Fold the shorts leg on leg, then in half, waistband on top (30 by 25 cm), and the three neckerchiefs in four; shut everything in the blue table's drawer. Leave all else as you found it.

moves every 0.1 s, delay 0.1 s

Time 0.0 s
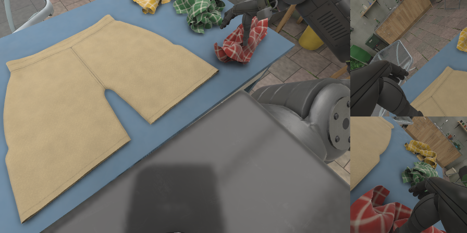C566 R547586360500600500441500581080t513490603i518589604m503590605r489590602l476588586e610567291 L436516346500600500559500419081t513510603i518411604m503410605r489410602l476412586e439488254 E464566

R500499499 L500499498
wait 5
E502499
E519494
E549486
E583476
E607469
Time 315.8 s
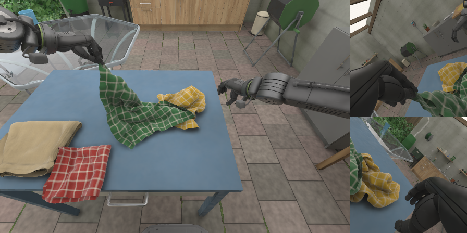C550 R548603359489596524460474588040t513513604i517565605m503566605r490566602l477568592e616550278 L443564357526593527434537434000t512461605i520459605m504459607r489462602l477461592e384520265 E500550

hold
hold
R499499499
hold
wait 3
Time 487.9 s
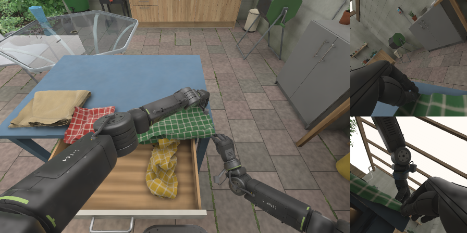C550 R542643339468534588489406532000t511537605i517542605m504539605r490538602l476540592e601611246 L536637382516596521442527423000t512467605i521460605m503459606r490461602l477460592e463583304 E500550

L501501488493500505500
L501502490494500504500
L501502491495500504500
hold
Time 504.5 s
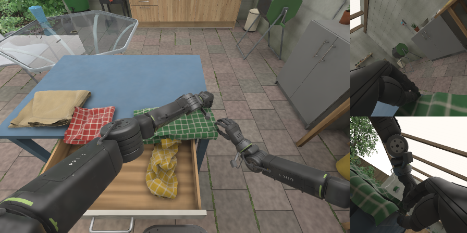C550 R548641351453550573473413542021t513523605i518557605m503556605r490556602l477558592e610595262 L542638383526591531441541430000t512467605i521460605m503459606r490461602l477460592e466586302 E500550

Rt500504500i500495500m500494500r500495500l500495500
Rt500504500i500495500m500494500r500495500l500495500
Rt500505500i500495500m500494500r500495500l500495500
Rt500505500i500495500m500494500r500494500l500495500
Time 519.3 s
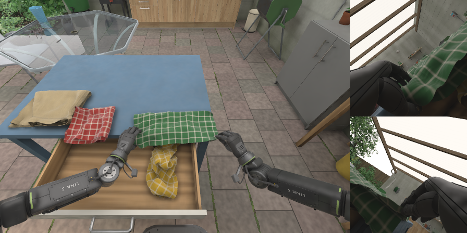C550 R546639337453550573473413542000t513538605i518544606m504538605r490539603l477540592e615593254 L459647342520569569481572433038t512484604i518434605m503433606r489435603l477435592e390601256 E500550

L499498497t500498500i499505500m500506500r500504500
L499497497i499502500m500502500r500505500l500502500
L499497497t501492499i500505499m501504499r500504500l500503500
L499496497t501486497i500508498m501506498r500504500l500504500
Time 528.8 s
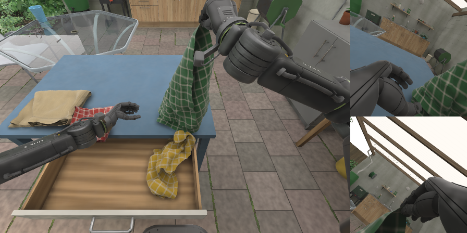C550 R519538360483553583488415552000t513539605i518544606m504538605r490539603l477540592e599562295 L463613350590535525527500404036t512485604i518436605m504437605r489436603l477434592e381581263 E500550

hold
hold
hold
hold
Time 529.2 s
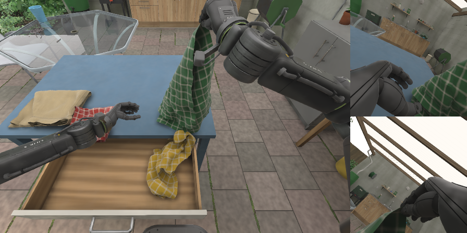C550 R519538360483553583489415552000t513539605i518544606m504538605r490539603l477540592e599562295 L463613350590535525527500404036t512485604i518436605m504437605r489436603l477434592e381581263 E500550

hold
hold
hold
hold
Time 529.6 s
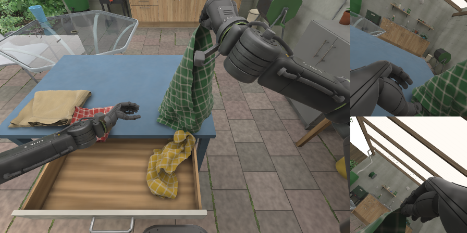C550 R519538360483553583489415552000t513539605i518544606m504538605r490539603l477540592e599561295 L463613350590535525527500404036t512485604i518436605m504437605r489436603l477434592e381581263 E500550

hold
hold
hold
hold
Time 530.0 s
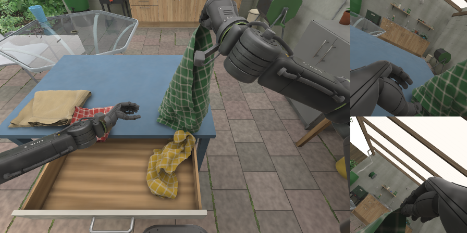C550 R519538360483553583489415552000t513539605i518544606m504538605r490539603l477540592e599561295 L463613350590535525527500404036t512485604i518436605m504437605r489436603l477434592e381581263 E500550

hold
hold
hold
hold
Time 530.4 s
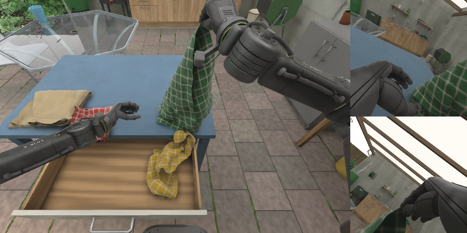C550 R519538360483553583489415552000t513539605i518544606m504538605r490539603l477540592e599561295 L463613350590535525527500404036t512485604i518436605m504437605r489436603l477434592e381581263 E500550

hold
R500499498 L500499498
R498500495 L497499498500499500500
R496500491500499501500 L495499497
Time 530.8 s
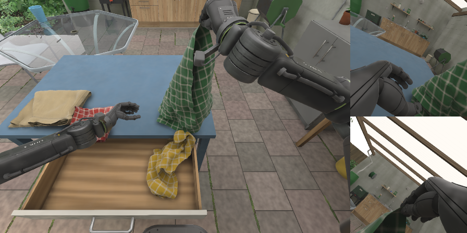C550 R519538360483553583489415552000t513539605i518544606m504538605r490539603l477540592e599562295 L463613350590535525527500404036t512485604i518436605m504437605r489436603l477434592e381581262 E500550

R494501488500498501500 L492499496500498500500
R492501486500497500500 L491500495500497500500
R491502485500497500500 L490499495500497500500
R489502484500496500500 L489500494500496500500
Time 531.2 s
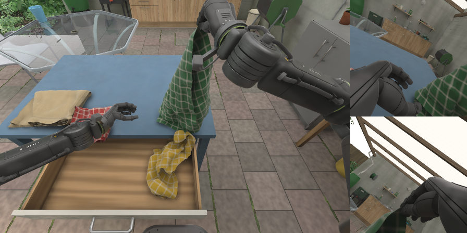C550 R516539356480553583487415551000t513539605i518544606m504538605r490539603l477540592e598562296 L460613349589535528530500404036t512485604i518436605m504437605r489436603l477434592e380581260 E500550

R488502483500496500500 L487499494500496500500
R486502483500496500500 L487500493500496500500e497504486
R485502483500496500500 L486499493500496500500
R484502483500496500500e494499505 L486500492500496500500
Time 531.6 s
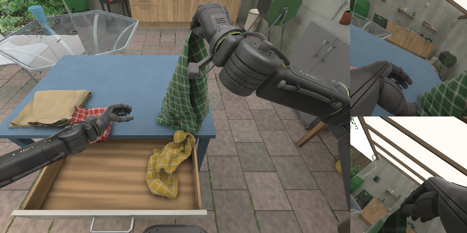C550 R512539351477553582485415551000t513539605i518544606m504538605r490539603l477540592e597563297 L456613347588536531534500406036t512485604i518436605m504437605r489436603l477434592e379581255 E500550

R483502483500495500500 L485499492501495500500
R482502484500495500500 L486499491501495500500
R481502486500495500500 L485499490500495500500e498504482
R479502487499495500500 L485499490500495500500e498503482
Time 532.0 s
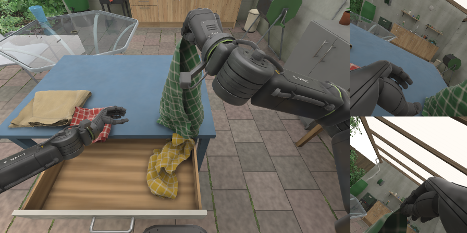C550 R505541346472553580482415550000t513539605i518544606m504538605r490539603l477540592e594563299 L450613345586535537539500408036t512485604i518436605m504437605r489436603l477434592e377582250 E500550

R478501488499495500500 L485500490500495500500
R476501487499495500500 L485500490501495500500
R475501488499495499500 L485500489500494500500e499503481
R474501489499495499500 L485500488500494500500e500505480
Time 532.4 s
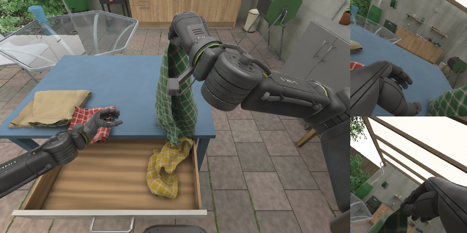C550 R497541343468554578479416550000t513539605i518544606m504538605r490539603l477540592e588563302 L445613342584535542545500410036t512485604i518436605m504437605r489436603l477434592e377582244 E500550

R473501490499495499500 L485501488500494500500e501507478
R473501491499495500500 L485502488500494500500e502507478
R473501493499495500500 L486502488501494500500e503508478
R474500495499495500500 L487502487500494500500e503507478
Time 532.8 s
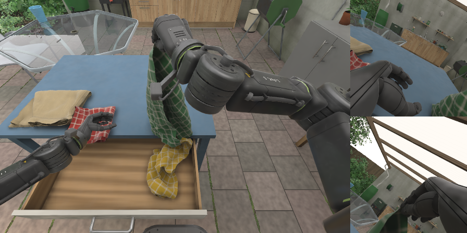C550 R488542340464555575476417550000t512539605i518544606m504538605r490539603l477540592e580563306 L440614339581536547551500414036t512485604i518436605m504437605r489436603l477434592e377584236 E500550

R474500497499495500500 L488503487500495500500
R475499499499495500500 L489502487500495500500
R475499500499496500500e479496506 L490503487501495500500
R476499500500496500500e479495505 L491503488501494500500
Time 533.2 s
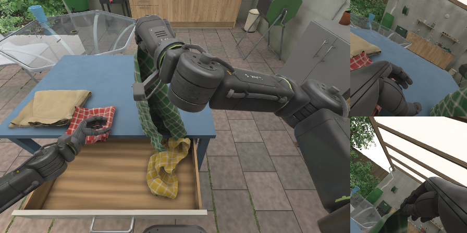C550 R479542340460556572473417549000t512539605i518544606m504538605r490539603l477540592e573562308 L436614335578535552556500417036t512485604i518436605m504437605r489436603l477434592e378585229 E500550

R477499500500497500500 L492503488500494500500
R477499500500497500500 L494503488500495500500
R479499500500497500500 L495503488500495500500
R480499500500497500500 L496503489500495500500
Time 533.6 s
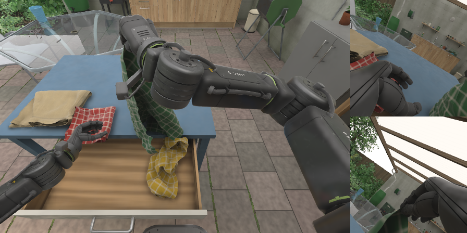C550 R471542340458557571471418549000t512539605i518544606m504538605r490539603l477540592e567562310 L433616331574535557561500421036t512485604i518436605m504437605r489436603l477434592e380588223 E500550

R482499500500497500500 L497503490500495500500
R483499500 L497504490500496500500
R485499500500498500500 L498503491500496500500
R487499500500498500500 L498503492500497500500
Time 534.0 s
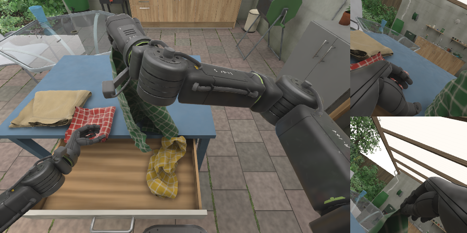C550 R464542341456557570470418548000t512539605i518544606m504538605r490539603l477540592e562562311 L431617328571535561565500424036t512485604i518436605m504437605r489436603l477434592e382590218 E500550

R492499499e493496501
R496499499
hold
hold
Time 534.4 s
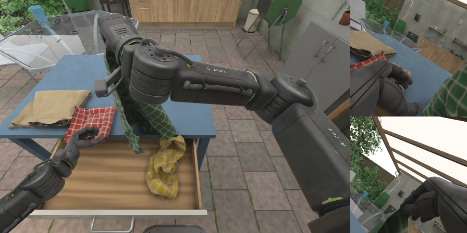C550 R462542341456557569469418548000t512539605i518544606m504538605r490539603l477540592e560561311 L431618327570535562566500425036t512485604i518436605m504437605r489436603l477434592e383591217 E500550

hold
hold
hold
L502499499
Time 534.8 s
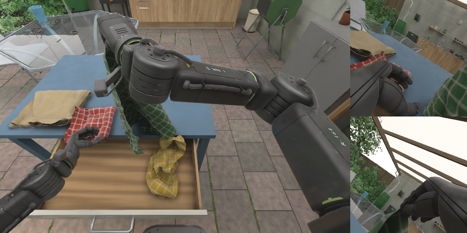C550 R462542341455557569469418548000t512539605i518544606m504538605r490539603l477540592e560561311 L431618327570535562566500425036t512485604i518436605m504437605r489436603l477434592e383591217 E500550

R502499498
hold
hold
hold
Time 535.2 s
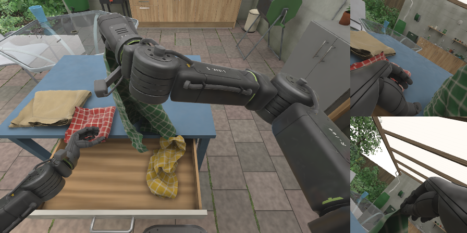C550 R462542341455557569469418548000t512539605i518544606m504538605r490539603l477540592e560561311 L431618327570535562566500425036t512485604i518436605m504437605r489436603l477434592e383591217 E500550

hold
R501499501 L504500498500498500500t500503500i500498500m500497500r500497500l500497500
R501499503500501500500 L508500497500497500500t500507500i500493500m500493500r500493500l501496500
R501498505 L512500495500495501500l500496500
R501498505 L515501495500494501500l500496500
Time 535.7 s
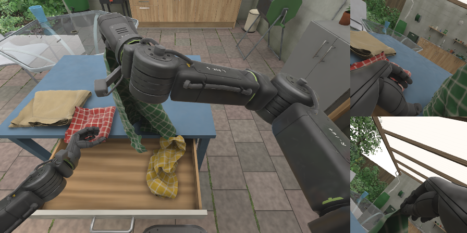C550 R462542341456557569469418548000t512539605i518544606m504538605r490539603l477540592e560561311 L432618327569535563568500426045t512489604i518432605m504432605r489431603l477431592e385593216 E500550

R501497506500501500500 L517501494500493502500
R501498507 L518501494500492501500l500498500
R500497508500502501500 L520501494499492501500
R500498509 L521501494499491501500e521525500
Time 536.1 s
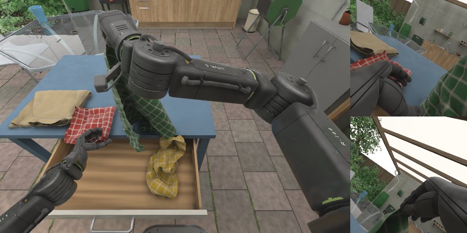C550 R462541344457557570469418548000t512539605i518544606m504538605r490539603l477540592e560560311 L437619326563537569574501432049t512492604i518429605m504430605r489429603l477427592e390600215 E500550

R500497510501502501500 L522501494499491502500e524526501
R500497510501502500500 L522502493500490502500e528528500
R501497510 L523501493500490502500e532529499
R500497509501502500500 L524502493499490502500
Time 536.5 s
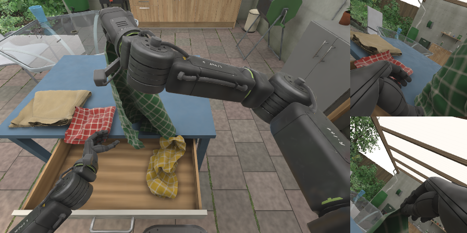C550 R461540348458557571471418549000t512539605i518544606m504538605r490539603l477540592e559560311 L444619324554538575581502441050t512492604i518429605m504430605r489429603l477427592e399609215 E500550

R500497510 L524501493499491502500
R500497510 L524501493499491501500
R500497510500502501500 L523501493500491501500
R500497509 L523502493500490501500
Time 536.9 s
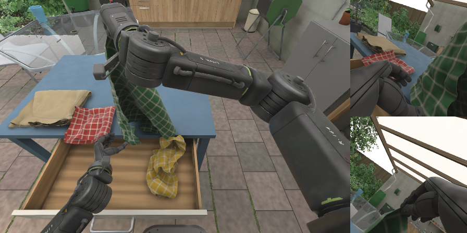C550 R461540352459556572472417549000t512539605i518544606m504538605r490539603l477540592e558559311 L451620322545540580587503450050t512492604i518429605m504430605r489429603l477427592e412618214 E500550

R500497508 L521502494500491502500
R501497508501501500500 L520501494499492502500e534514501
R501497507501502500500 L519501495499493501500e530511502
R500498507 L517501495499493501500e528509502
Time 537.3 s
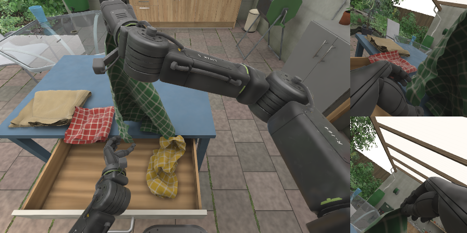C550 R461539355460556573473417549000t512539605i518544606m504538605r490539603l477540592e556559311 L457621320535541584591504459050t512492604i518429605m504430605r489429603l477427592e424623213 E500550

R500498506 L515501496500494501500
R500498505 L512501496500495501500
L508500497
L505500498500498500500
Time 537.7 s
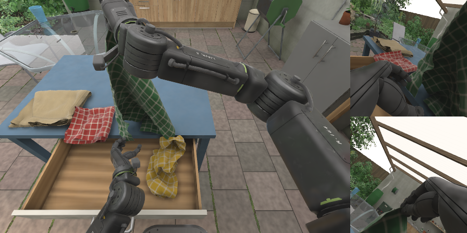C550 R461539357461556573474417549000t512539605i518544606m504538605r490539603l477540592e556559311 L462621319529542586594505466050t512492604i518429605m504430605r489429603l477427592e431625213 E500550

hold
hold
hold
hold
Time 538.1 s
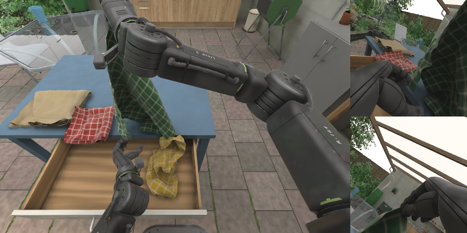C550 R461539357461556573474417549000t512539605i518544606m504538605r490539603l477540592e556559311 L463621319528542586594505467050t512492604i518429605m504430605r489429603l477427592e432625213 E500550

hold
hold
hold
hold
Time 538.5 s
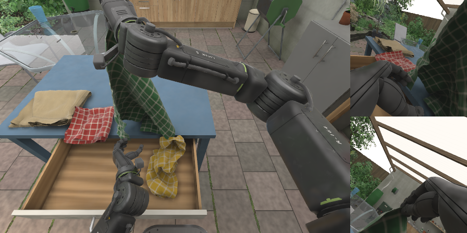C550 R461539357461556573474417549000t512539605i518544606m504538605r490539603l477540592e556559311 L463621319528542586594505467050t512492604i518429605m504430605r489429603l477427592e432625213 E500550

hold
hold
hold
hold
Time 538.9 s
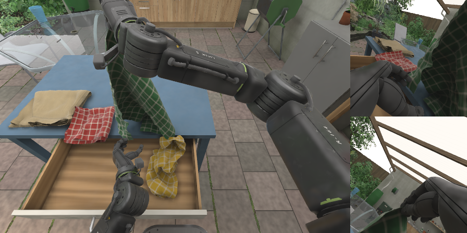C550 R461539357461556573474417549000t512539605i518544606m504538605r490539603l477540592e556559311 L463621319528542586594505467050t512492604i518429605m504430605r489429603l477427592e432625213 E500550

hold
hold
hold
hold
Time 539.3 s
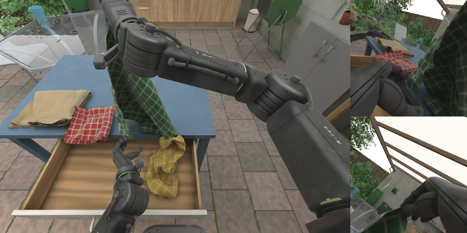C550 R461539357461556573474417549000t512539605i518544606m504538605r490539603l477540592e556559311 L463621319528542586594505467050t512492604i518429605m504430605r489429603l477427592e432625213 E500550

hold
hold
hold
hold
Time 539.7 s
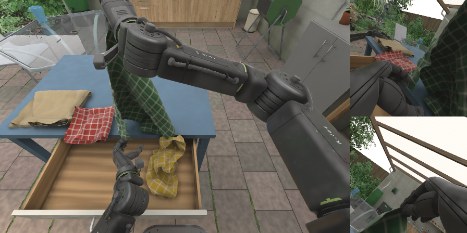C550 R461539357461556573474417549000t512539605i518544606m504538605r490539603l477540592e556559311 L463621319528542586594505467050t512492604i518429605m504430605r489429603l477427592e432625213 E500550

hold
hold
L496499499t500501500i500499500m500498500r500499500l500499500
L493499498t500505500i500495500m500495500r500495500l500498500
L489499498m500495500l500498500
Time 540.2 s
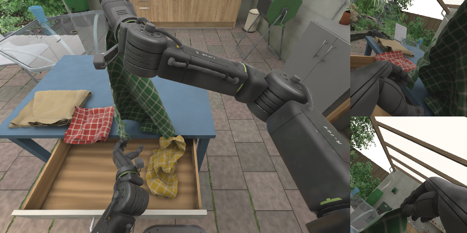C550 R461539357461556573474417549000t512539605i518544606m504538605r490539603l477540592e556559311 L462621319528542586594505467051t512492604i518429605m504429605r489428603l477426592e431625213 E500550

L487500498l500497499
L485500499
L485500499
L486499499
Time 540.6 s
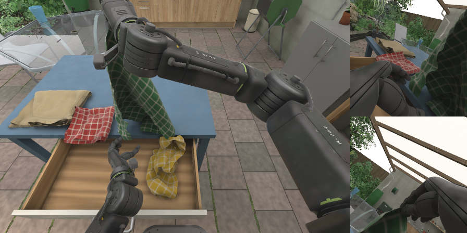C550 R461539357461556573474417549000t512539605i518544606m504538605r490539603l477540592e556559311 L458621319528542586594505467059t512496604i518425605m504425605r489424603l477424591e428623212 E500550

L487499500e486496501
L489499503
L490500507
L492501512
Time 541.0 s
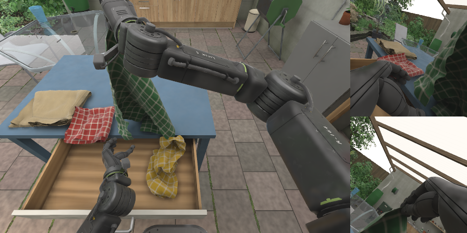C550 R461539357461556573474417549000t512539605i518544606m504538605r490539603l477540592e556559312 L453621320528542586594505467059t512496604i518425605m504425605r489424603l477424591e424622213 E500550

L495501515
L498501516
L500500516
L501500514
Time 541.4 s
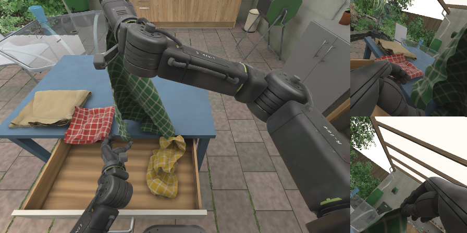C550 R461539357461556573474417549000t512539605i518544606m504538605r490539603l477540592e556559311 L451622325528542586594505467059t512496604i518425605m504425605r489424603l477424591e424624217 E500550

L501499512
L501500510
L501500509
hold
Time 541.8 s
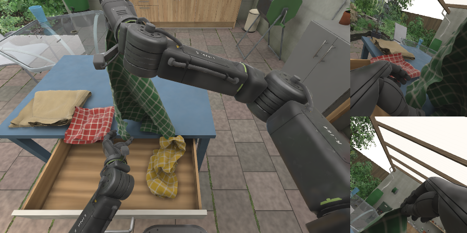C550 R461539357461556573474417549000t512539605i518544606m504538605r490539603l477540592e556559311 L452622329528542586594505467059t512496604i518425605m504425605r489424603l477424591e425625221 E500550

hold
L501499500
hold
hold
hold
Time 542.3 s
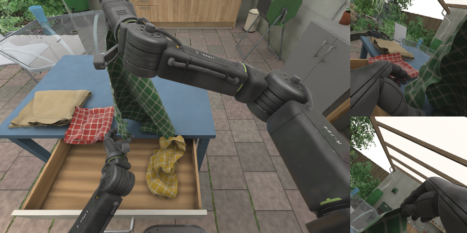C550 R461539357461556573474417549000t512539605i518544606m504538605r490539603l477540592e556559311 L452622330528542586594505467059t512496604i518425605m504425605r489424603l477424591e426625222 E500550

hold
L500499498t500497500i500502500m500502500r500501500l500502500
L499499497t500492500i500507500m500507500r500506500l500507500
L498499496t500487500i500512500m500512500r500511500l500511500
L498500496t500488500i500512500m500512500r500511500l499509499e494498499
L498500496t500489500i500512500m500512500r500512500l499509500
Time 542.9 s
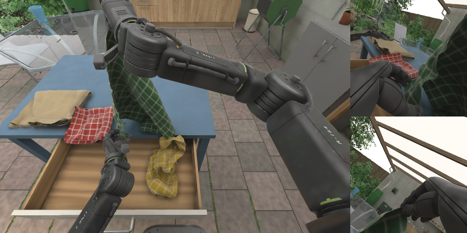C550 R461539357461556573474417549000t512539605i518544606m504538605r490539603l477540592e556559311 L451622330528542586594505467037t512485604i518436605m504436605r489434603l477435592e425625221 E500550

L498500496t500490500i500512500m500512500r500513499l500510500
L499499495t500492500i500506500m500505500r500506499l500505500
L499499495t500497500i500504500m500504500r500505500l500504500
L499499495t500501500m500501500r500504500l500504500
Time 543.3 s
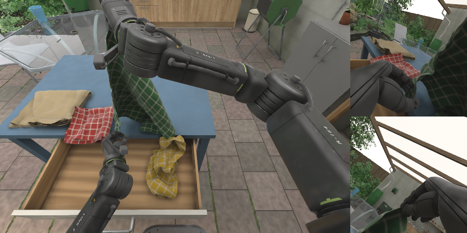C550 R461539357461556573474417549000t512539605i518544606m504538605r490539603l477540592e556559311 L451622328528542586594505467018t512476604i518446606m504445605r489445602l477443592e424624220 E500550

L499499495t501495498i500505499m500503499r500508500l500507500
L499499495t501488497i500508498m500504499l500506500
L499499495t502486496i500508498m500505499
L499499495t501490497r500502500l500502500
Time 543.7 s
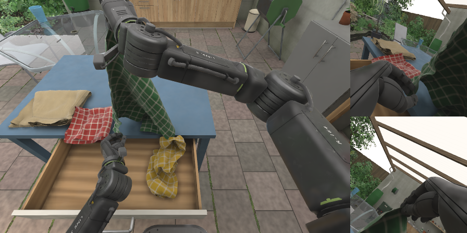C550 R461539357461556573474417549000t512539605i518544606m504538605r490539603l477540592e556559311 L450622327528542586594505467002t513466602i518454604m504450604r489452602l477451592e423624218 E500550

Lt499508503i500494502m500498501r500495500l500496500
L500500497r500494500l500495500
Li500494501l500495500
Li500498500
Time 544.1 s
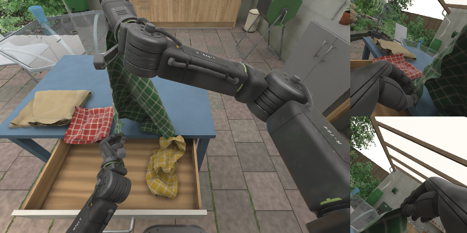C550 R461539357461556573474417549000t512539605i518544606m504538605r490539603l477540592e556559311 L450622326528542586594505467012t513473605i518448606m504448605r489447602l477446592e423623218 E500550

Lt500501500m500499500
hold
hold
hold
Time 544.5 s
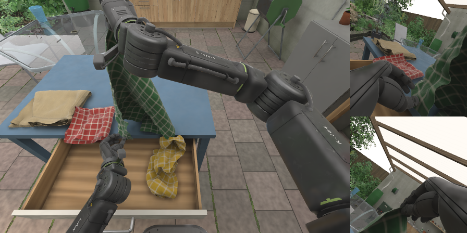C550 R461539357461556573474417549000t512539605i518544606m504538605r490539603l477540592e556559311 L450622326528542586594505467014t513474605i518448605m504447605r489447602l477445592e423623218 E500550

hold
hold
hold
hold
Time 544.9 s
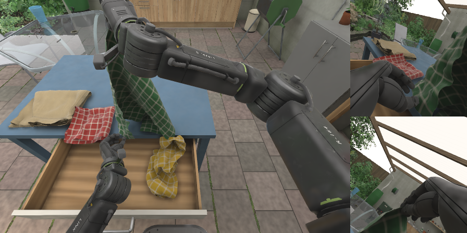C550 R461539357461556573474417549000t512539605i518544606m504538605r490539603l477540592e556559311 L450622326528542586594505467014t513474605i518448605m504447605r489447602l477445592e423623218 E500550

hold
hold
hold
hold
